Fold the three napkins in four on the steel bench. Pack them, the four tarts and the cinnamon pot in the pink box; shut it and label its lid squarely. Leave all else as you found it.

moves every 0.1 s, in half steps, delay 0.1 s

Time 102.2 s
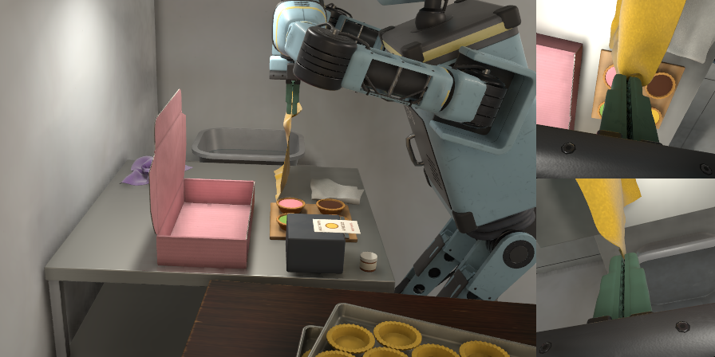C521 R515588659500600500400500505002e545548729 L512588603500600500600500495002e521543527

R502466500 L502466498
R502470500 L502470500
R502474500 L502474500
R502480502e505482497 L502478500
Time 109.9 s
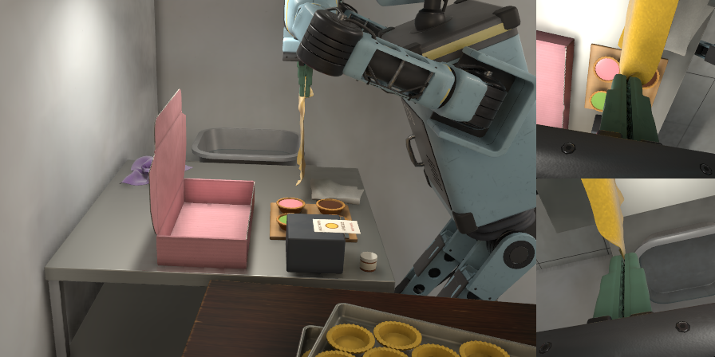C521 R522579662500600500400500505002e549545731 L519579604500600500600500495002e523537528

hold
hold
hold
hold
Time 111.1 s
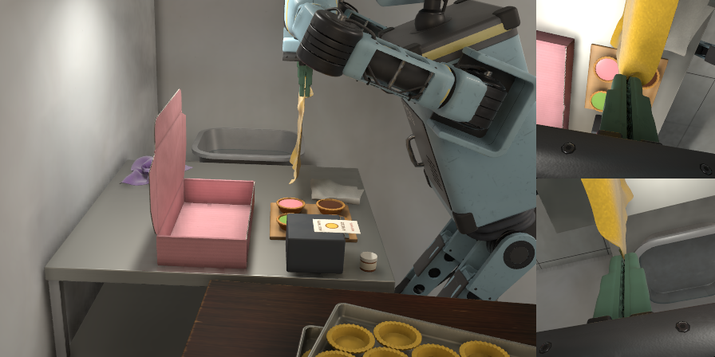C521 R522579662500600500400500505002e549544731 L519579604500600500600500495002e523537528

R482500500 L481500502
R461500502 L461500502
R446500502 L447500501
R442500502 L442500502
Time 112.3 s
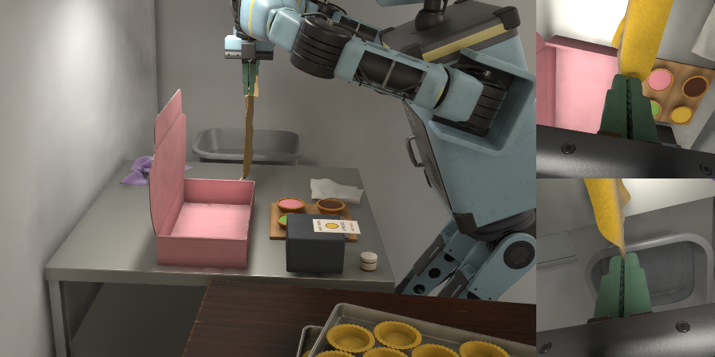C521 R485579664500600500400500505002e536545717 L482579606500600500600500495002e519541540

R434502502 L434502504
R438502503 L438502503
R444500502 L442500504
R451500501e480494461 L448500503
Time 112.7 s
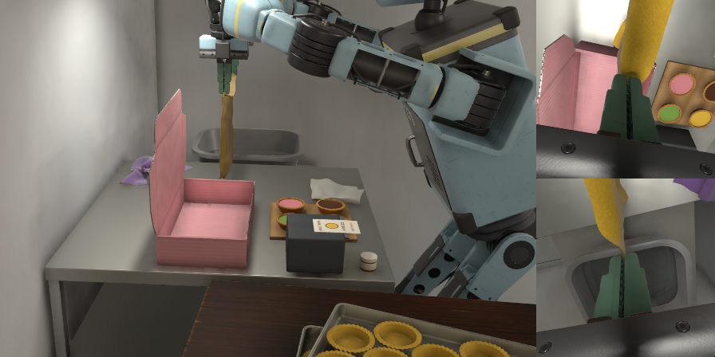C521 R473580664500600500400500505002e532545710 L470580607500600500600500495002e519542548

R459500501500500500500e483494464 L458500503
R465500501e488494469 L467500503
R476502499 L477500501
R486502499 L485502501
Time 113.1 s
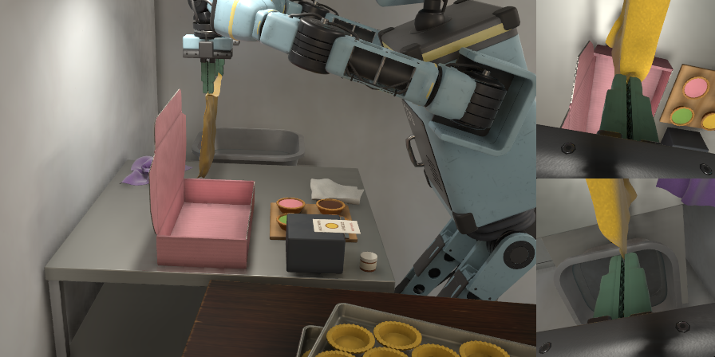C521 R463580664500600500400500505002e528544702 L461579607500600500600500495002e520543561

R496508499 L496510501
R502510500 L502510500
R508516500 L508516500
R512522501 L513522499
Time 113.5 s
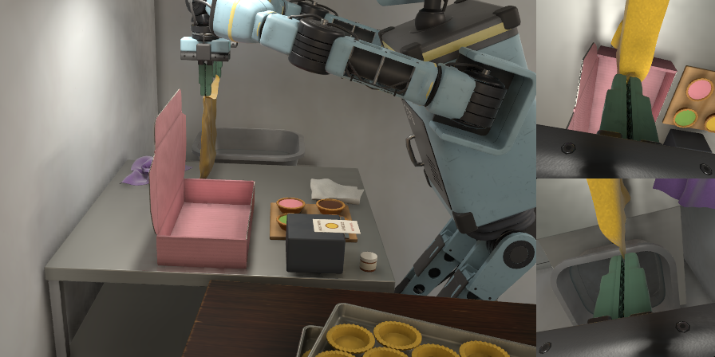C521 R463582664500600500400500505002e528545702 L461582607499600499600500495002e520544561

R516526500 L516526500
R516526500 L516528500
R516526500 L518526500e497506469
R518528500500500500500 L519528498
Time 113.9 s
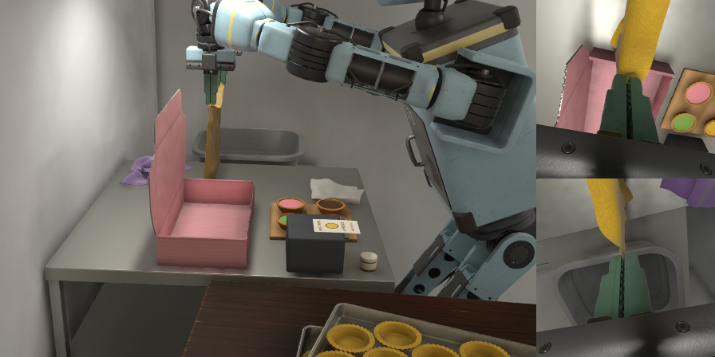C521 R467587664500600500400500505002e529548706 L464587607499600500600501495002e518546554

R523530499500500502500 L521528498
R523528499e511508525 L523528499502500502500
R525532499500500502500 L527532500
R527534498501500504500 L529534498502500502500
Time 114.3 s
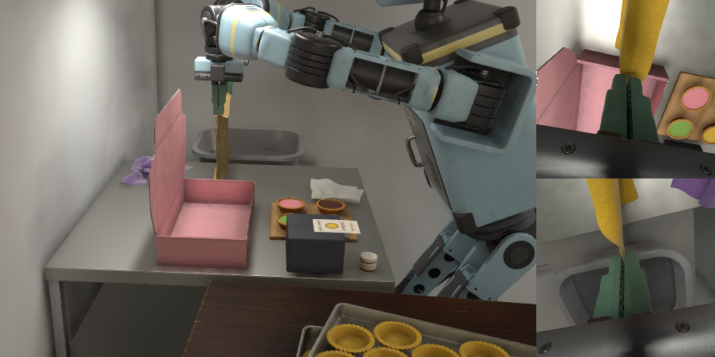C521 R471594664499600500400499505002e531551711 L469593607498600500600502495002e517548547

R531538499501500504500 L529538498499500504500
R531536501499500504500 L531538499499500504500
R533536501499500504500 L533538499501500504500
R535538499501500506500 L533538497501500506500
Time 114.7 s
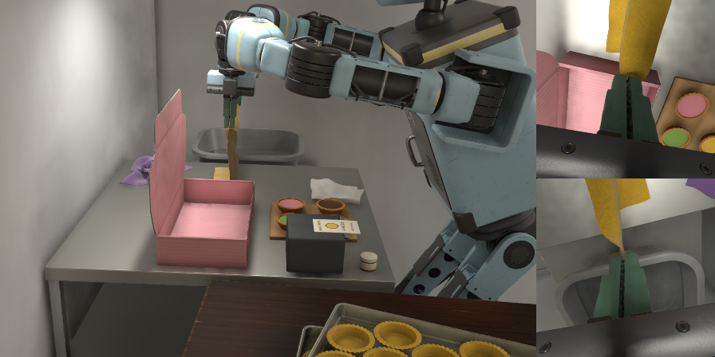C521 R478602664495600500400495505002e534555717 L475601607495600500600505495002e517552540

R535540498501500506500 L537540498501500506500
R535540498501500506500 L537540498501500506500
R537540498499500506500e517510524 L537540498499500506500e502508480
R537540500499500506500 L537540498499500506500
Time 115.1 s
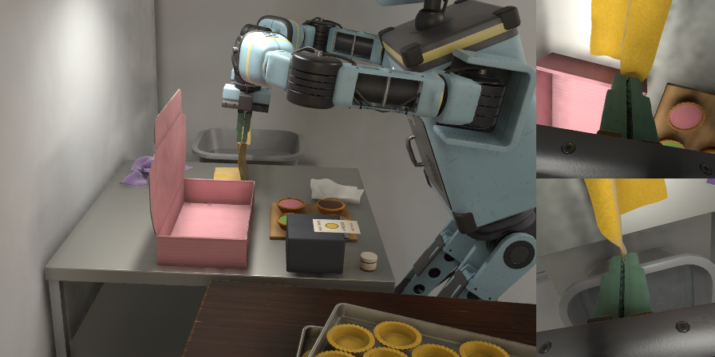C521 R487611663490599500401490505002e539559725 L484611606490599500599510495002e517556533

R537540500501500506500 L537540500501500506500
R537540498501500506500 L537542500501500506500
R537540498500500508500 L537540498501500506500
R537538500500500508500 L537538498501500506500
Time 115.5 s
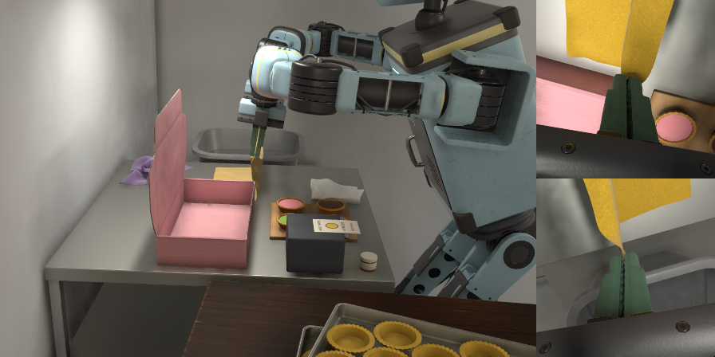C521 R494619663485599501401485505002e541562728 L491619606485599501599515496002e517558530

R537538498501500506500 L537538498500500508500
R535538499501500506500 L535536498500502508500
R535536499501500506500 L535536498501502506500
R533534499500500508500 L533534499499500506500e500508502
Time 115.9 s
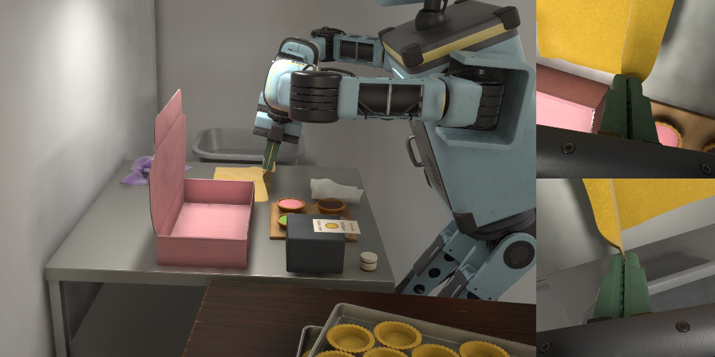C521 R502627663480598501402480505002e545566731 L500627605480598502598520495002e518562528

R533534499501500506500 L531532499499500506500
R531532499499500506500 L531530499501500506500
R529528498499500506500 L529530498501500506500
R527526500501500506500 L527528500501500506500
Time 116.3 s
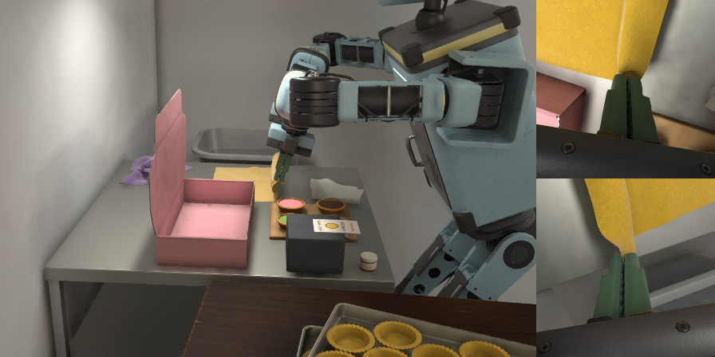C521 R509634662475597501403475505002e547570734 L506634605475597502597525495002e517565528

R525524499501500504500 L525524499499500506500
R523522499501500504500 L523522499499500506500
R519520498501498504500e503506505 L520520500501500504500
R516516500499500504500 L516518500
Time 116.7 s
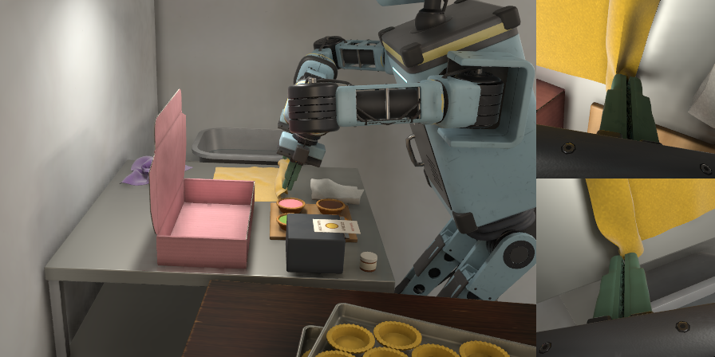C521 R514639662471596502404471505002e549573735 L512639605471596501596529495002e517568529

R512512501499500504500 L515512499500500502500
R510510500 L510508500499500504500
R506506499 L506506501
hold
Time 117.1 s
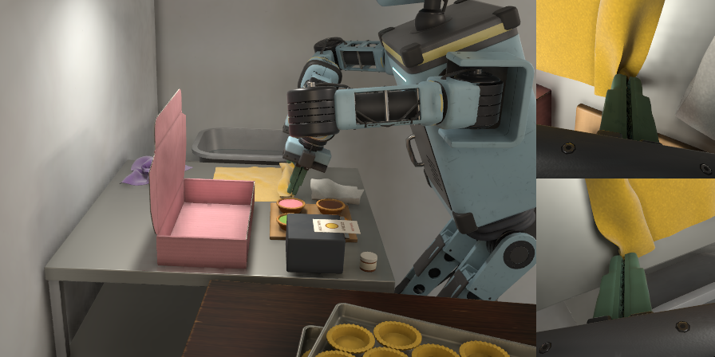C521 R517642662469595501405469504002e550575735 L515642605469595502595531496002e517570530

hold
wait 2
R502500500500500498500 L502500498500500498500
R506500501501500496500 L507498497499500496500
R508498500499500494500 L511498498499500494500
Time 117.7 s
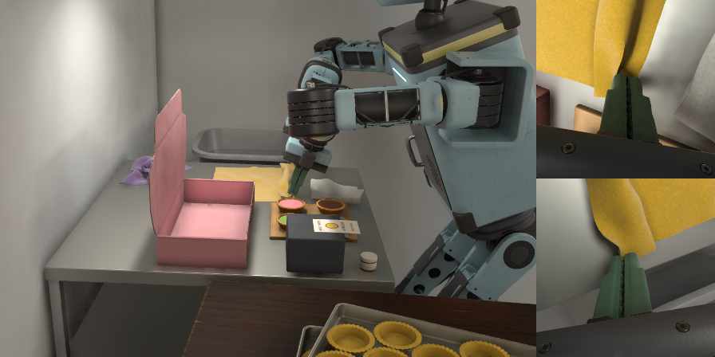C521 R517642662470595501405470504002e550575735 L515642605470595502595530496002e517570530

R510496500500500492500 L513496499500500492500
R512496501500500492500 L513498499500500490500
R512498501500500490500 L515498499500500490500
R512498501500500490500 L513498499500500490500
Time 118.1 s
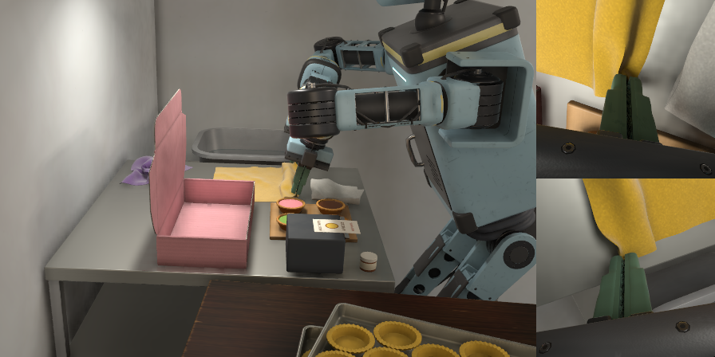C521 R520641662476597501403476504002e550574735 L518641604476597501597524495002e517570529

R510498500500500492500 L513496499500500492500
R508498500499500494500 L509498498499500494500e500492500
R506498499499500496500 L506498499499500496500
hold
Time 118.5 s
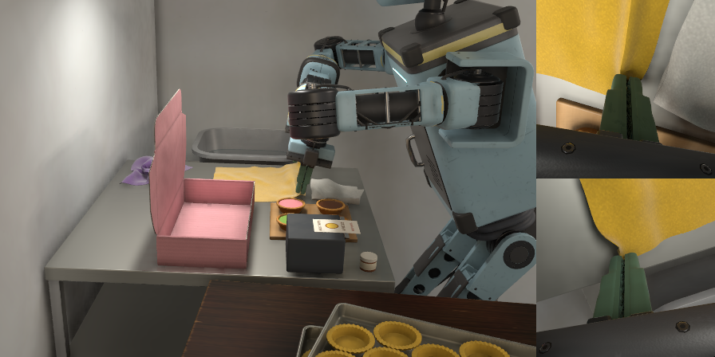C521 R522641662482598501402482504002e550573735 L520641604482598501598518495002e517569529

R502500500500500498500 L502500500
hold
hold
hold
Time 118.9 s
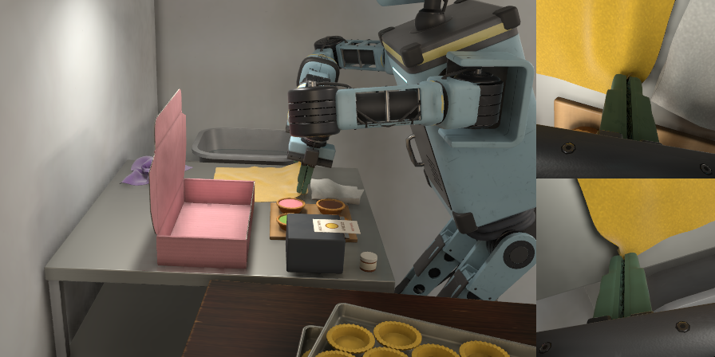C521 R522641662483598501402483504002e550573735 L520640604482598501598518495002e517569529

R502500500500500500510 L502500500500500500510
R504500499500500500519 L506500499500500500518
R508500500 L508500500
R510498500500500500510 L508498500500500500512
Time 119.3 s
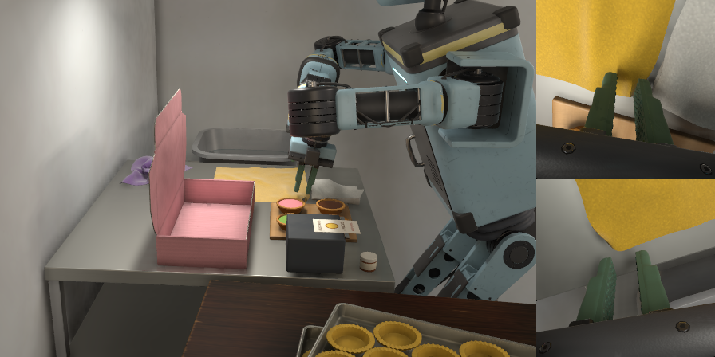C521 R523641662483598501402483504021e550573735 L521640604482598501598518495020e517570529

R508498500 L508498500
R504498499 L506496499
R502492498 L502490500
R502482500500500500504 L500482500500500500504
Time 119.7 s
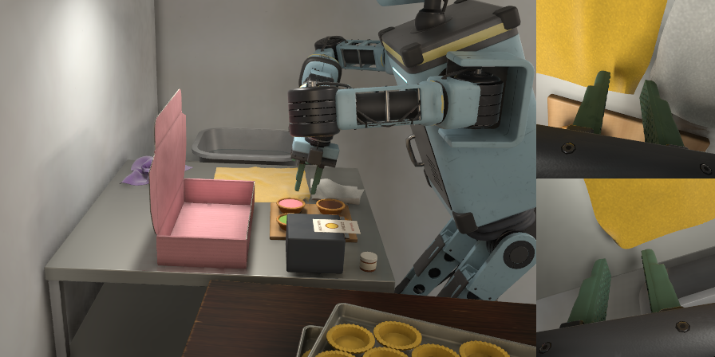C521 R524640662483598501402483504031e550573736 L523639604482598501598518495030e517569529

R500472500 L500474500
R500466500 L500468500
R500466500 L500466500
R500468500500500500503 L500468500500500500503
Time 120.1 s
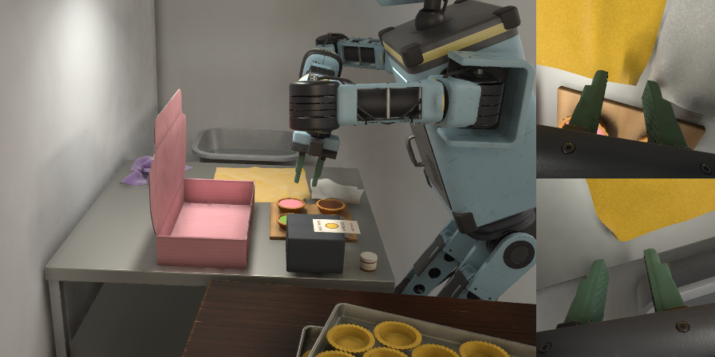C521 R524633662482598501402482504035e550570736 L523633604482598501598518495034e517565528

R498474500e498480500 L496472499
R492476498500500498500 L492476500500500498500
R486478497 L486478499501500496500
R480478498499500496500 L482478500499500496503
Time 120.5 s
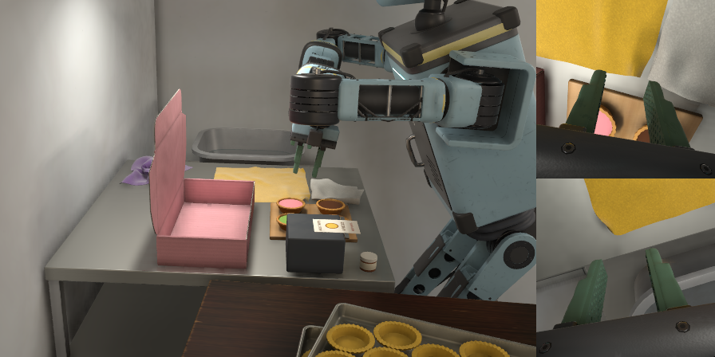C521 R523628662483599501402483504038e550567736 L521628604483599501598517495037e518563528

R474478496499500496500 L475478501499500496500
R470478497499500494503 L471480502499500494500
R466480497499500494500 L467480501501500494500
R464480494499500494500 L465480501501500494500e502484500
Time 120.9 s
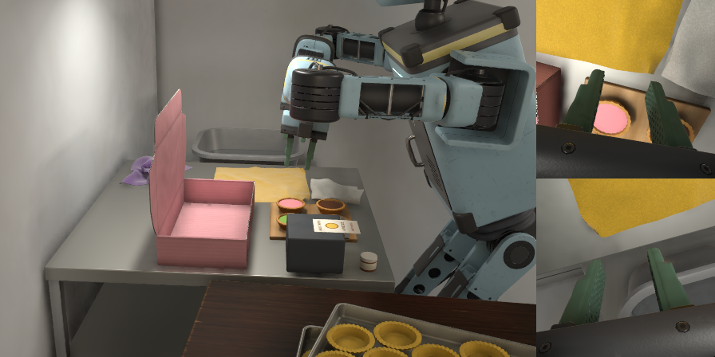C521 R517623661488599500401488505041e547564734 L515623604488599501599512495040e518561526

R462482494501500494500 L463480500499500494500e500488498
R460482495502500492500 L461482502500500492503e499494504
R460484495500500492500 L461484502500500492500
R461482493499500494503 L461482502499500494500
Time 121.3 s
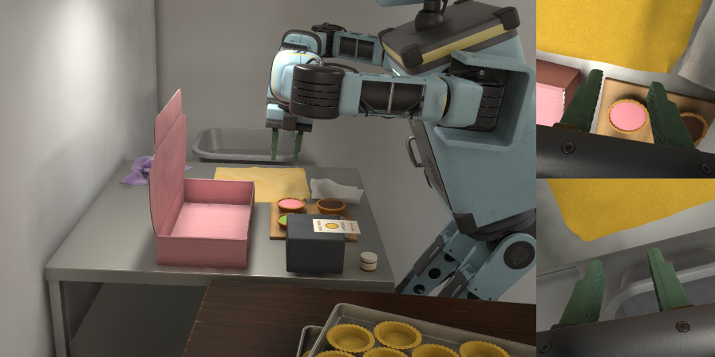C521 R509619660493600501400493504041e544563731 L508619604493600501600507495043e518559526

R464486494499500494500 L465486501499500494500
R466488495499500494504 L467488501499500494500
R470490497499500494500 L471490500501500494500
R472492496e487488483 L473492500501500496503
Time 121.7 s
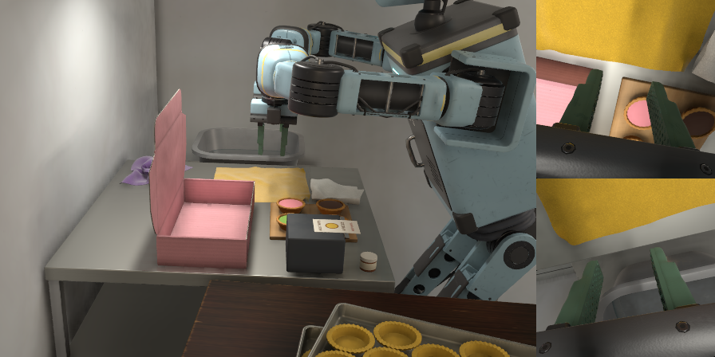C521 R501616659498600500400498504046e540562727 L500616605498600500600502495043e518559528

R478494497500500498500e490492488 L480494500
R484494499500500498500e492498490 L485496501500500498500
Re497498495
hold
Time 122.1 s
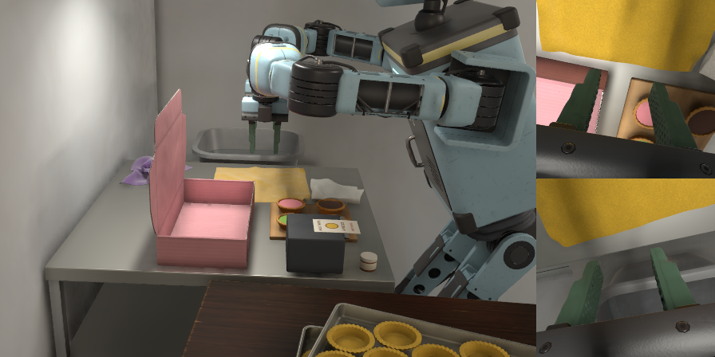C521 R497615658500600500400500504046e538561724 L496615605500600501600500495046e517559529

L500500500
hold
R498502500 L498502500
R498510498 L500510500
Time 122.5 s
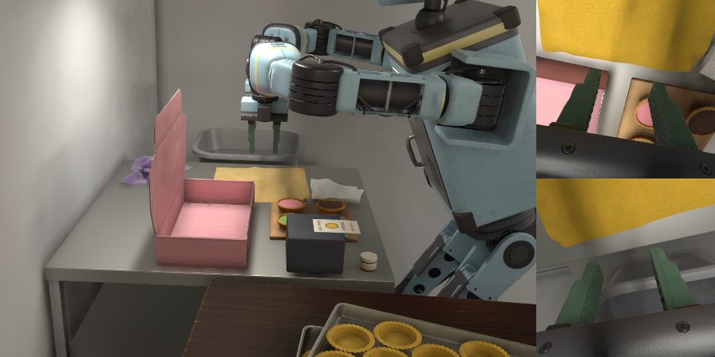C521 R497615658500600500400500504046e538560724 L496615605500600500600500495046e517558530

R499522494 L500522500
R498532491500498500500 L500530502498498500500
R496538491500496500500 L500536502500496500500
R498542489 L500542502500496500500
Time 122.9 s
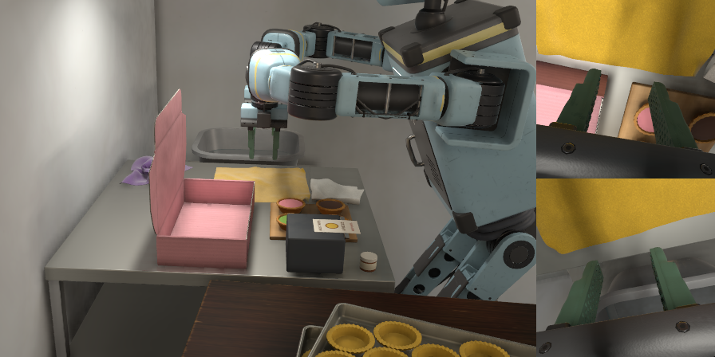C521 R497620657500600500400500503046e537562723 L496620605500600500600500496046e517561530

R498542489500498500500 L500544500
R498544489500496500500 L500546502500498500500
R496546489 L500544502500496500500e499518504
R498544491500498500500 L500542500e499516504
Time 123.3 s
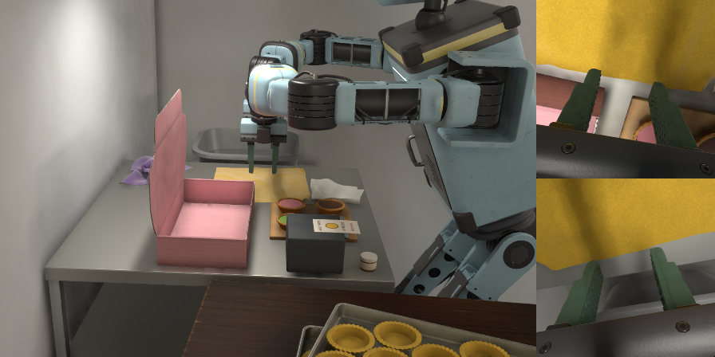C521 R496631654500600500400500501046e535568720 L496631605500600500600500499046e517567531

R498540491500498500500 L500540500e500518502
R499534494 L500536500
R499530496 L500530500500498500500
R500524498 L500524502
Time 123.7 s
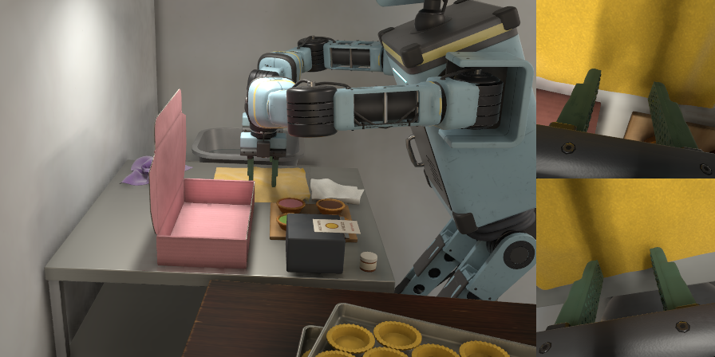C521 R496639653500600500400500500046e534572719 L496639605500600500600500500046e517571531

R500522500 L500522502
R500520502 L500520500
R500518500e498502498 L500518500
R500516500 L500516500
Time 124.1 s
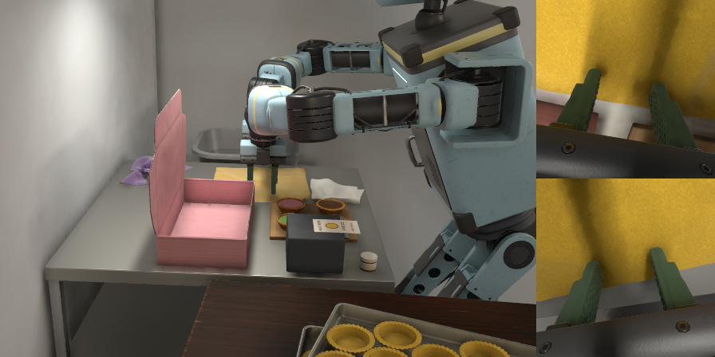C521 R496643653500600500400500500046e534574718 L496643605500600500600500500046e517573532

R498514500 L500514500
R500512500 L500510500
R500506500 L500506500
L500504500
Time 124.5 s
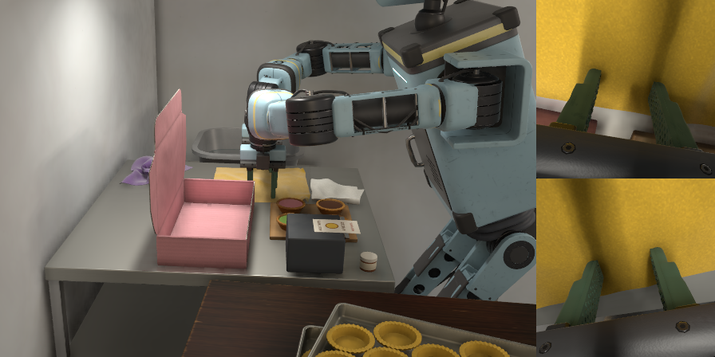C521 R496645653500600500400500500046e534575718 L496645605500600500600500500046e517574532

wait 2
R500504500500500500494 L500502500500500500493
hold
R500504500500500500490
hold
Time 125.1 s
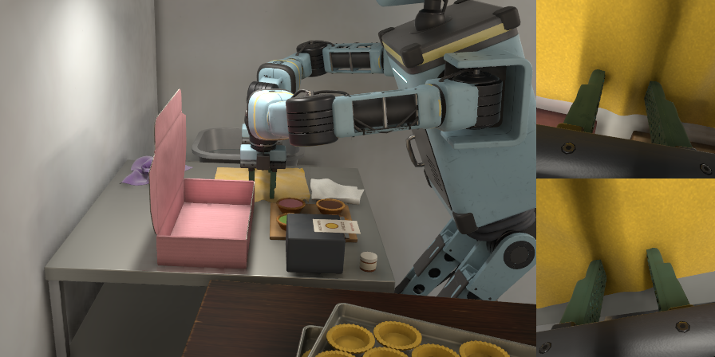C521 R496645653500600500400500500033e534575718 L496645605500600500600500500039e517575532

R500504502500500502504 L500504500500500500496
hold
R500504500500500500500
hold
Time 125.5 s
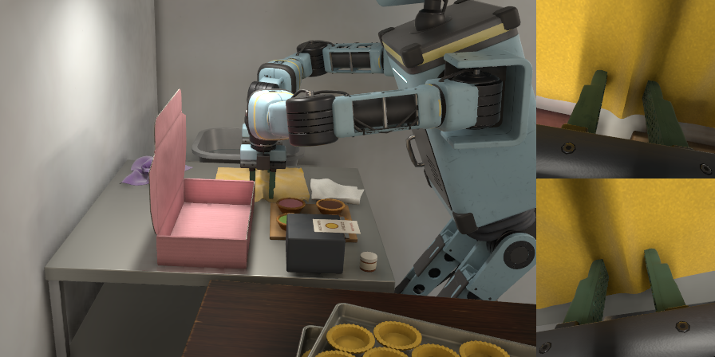C521 R496645653500600500400500500036e534575718 L496645605500600500600500500035e517575532

R500504500500500500493 L500502500500500500494
hold
hold
hold
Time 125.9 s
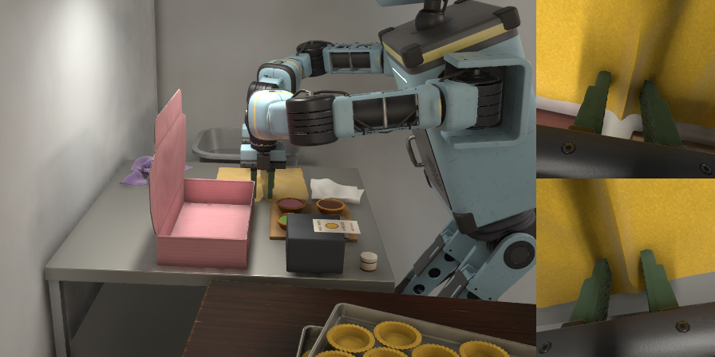C521 R496645653500600500400500500029e534575718 L496645605500600500600500500029e517575532

R500504502500500500496 L500504500500500500495
hold
hold
hold
R498504500500500500494 L500502500500500500495
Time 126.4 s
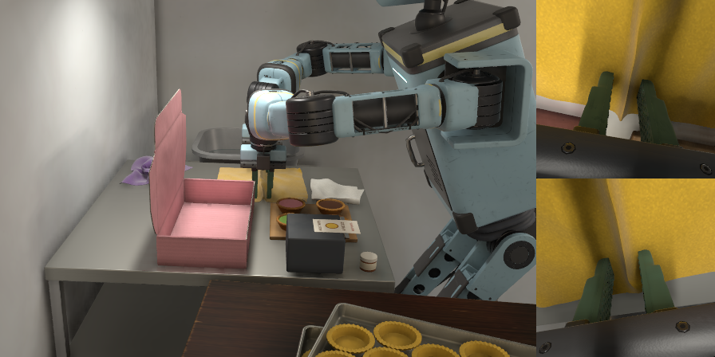C521 R496645653500600500400500500025e534575718 L496645605500600500600500500024e517575532

hold
hold
R500504502
R500504502500500500495 L498504500500500500495
